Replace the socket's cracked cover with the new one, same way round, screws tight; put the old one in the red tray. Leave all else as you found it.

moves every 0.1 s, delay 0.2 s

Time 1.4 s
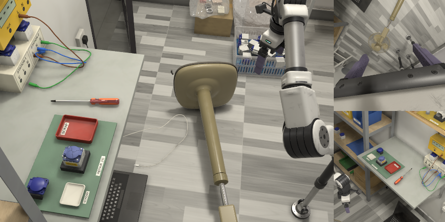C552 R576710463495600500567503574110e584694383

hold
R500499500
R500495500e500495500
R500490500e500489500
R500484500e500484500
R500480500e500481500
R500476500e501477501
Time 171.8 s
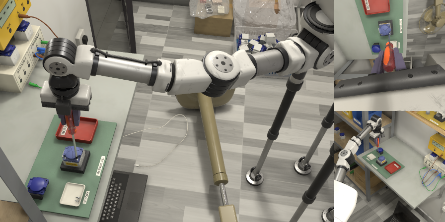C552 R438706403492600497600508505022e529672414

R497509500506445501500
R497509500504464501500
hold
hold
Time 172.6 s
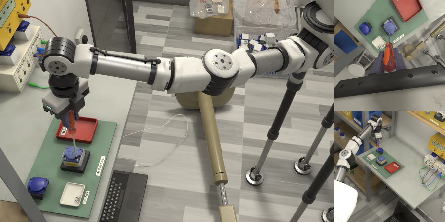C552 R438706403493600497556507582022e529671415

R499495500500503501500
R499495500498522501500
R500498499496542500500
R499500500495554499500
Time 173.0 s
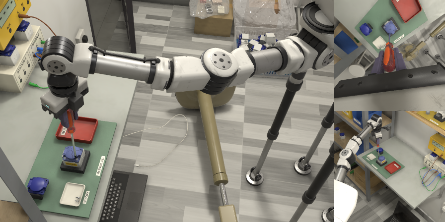C552 R437705403492600497565508576022e529670415

R499501500495556499500
R499500500495557499500e501497503
R500500500495557499500
R500499500495557499500
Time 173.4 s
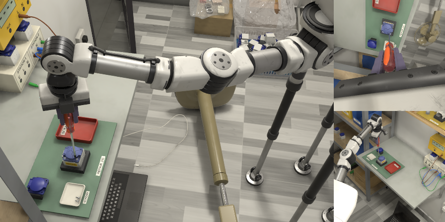C552 R437705403492600497598509517022e529671416

R499500501495557500500
R499500501495557500500
R500500501495557499500
R500500501495557499500e499497504
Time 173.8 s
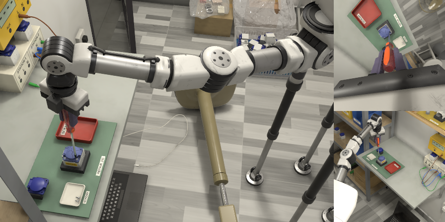C552 R437705403492600498573505432022e528670416

R500500501495557500500
R500499500495557500500
R500499501495557500500
R500500502494557500500
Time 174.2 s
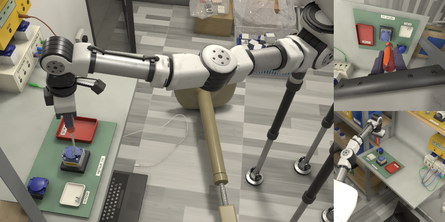C552 R437705403492600499501499400022e528670417

R501500501494557500500
R501500500495557499500e502497501
R501500500495557499500
R501499500495557499500
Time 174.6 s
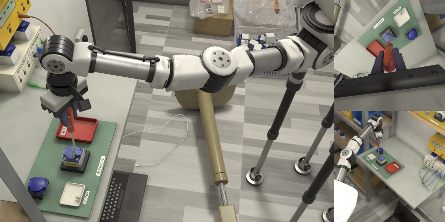C552 R437705403492600498436493424022e528670417

R501500500495557500500
R501500500495556500500
R502500499495556500500
R501499499495557499500e503497499
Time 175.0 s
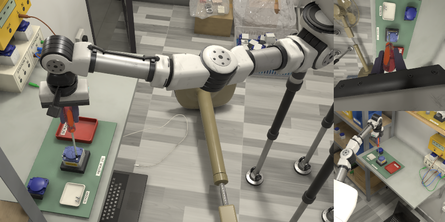C552 R438705403493600498400493504022e529670416

R501500499495554499500
R500499500497535500500
hold
hold
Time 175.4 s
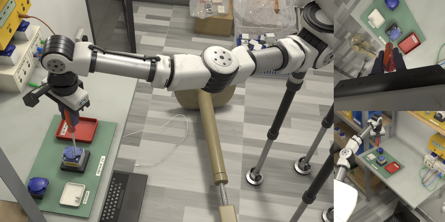C552 R438705403493600497426497568022e529669415

R500500500500500500500
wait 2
R500501500
R500502500
R500504499
R500506499
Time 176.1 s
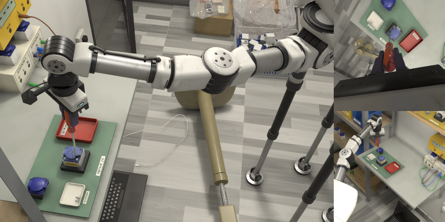C552 R438705403493600498428496569022e529670415

R500508500
R499509500500497500500
R498509500502479500500
R498509500504459500500
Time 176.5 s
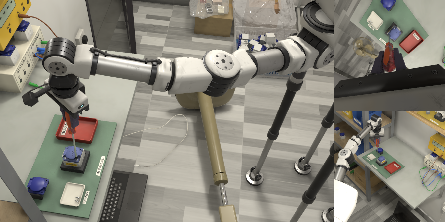C552 R438706403492600497427496569022e530670414

R498509500505448500500
R498509499505445500500e497502502
R497509499506444500500e498500503
R497509499506444500500
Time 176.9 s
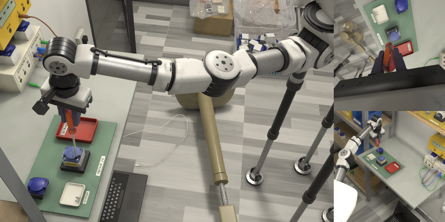C552 R438706403492600497401492511022e529671414

R498509500505445500500
R498509500505445500500
R498509499506445500500
R498509499506444500500
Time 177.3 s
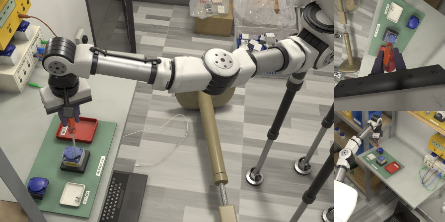C552 R438706403492600497422492438022e529671415

R498509499506444500500e498502500
R498509499506445500500e500501499
R498509499506445500500e500502499
R498509499506445500500
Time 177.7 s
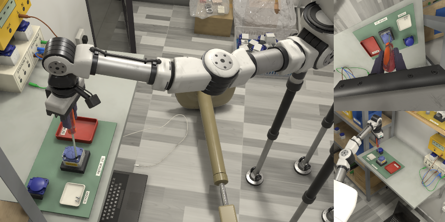C552 R437706403492600497478496403022e529671415

R498509500506444500500
R499509500506444500500
R499509500506445500500
R499509499506445501500e501503495
